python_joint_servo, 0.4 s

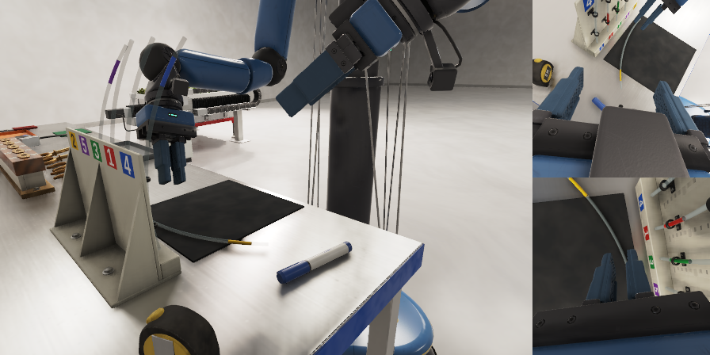R joints 33 8 91 25 -81 93, 526 -392 948, 48 20 -86, 74 -61 27, 18. L joints -20 50 39 50 -84 -86, 628 -159 1094, -16 -75 -64, -98 21 0, 94. Torso joints 816. Base. Camera 1044 -149 1133, -93 -13 -33, -13 99 -3
right.servo_j([0.576, 0.135, 1.595, 0.444, -1.416, 1.616])
right.gripper.move(0.018)
left.servo_j([-0.342, 0.881, 0.682, 0.868, -1.468, -1.493])
left.gripper.move(0.094)
torso.move(0.816)
base.move(0.000, 0.000, 0.000)

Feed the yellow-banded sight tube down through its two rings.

right.servo_j([0.361, 0.357, 1.246, 0.100, -1.522, 1.625])
left.servo_j([-0.342, 0.881, 0.681, 0.869, -1.468, -1.494])
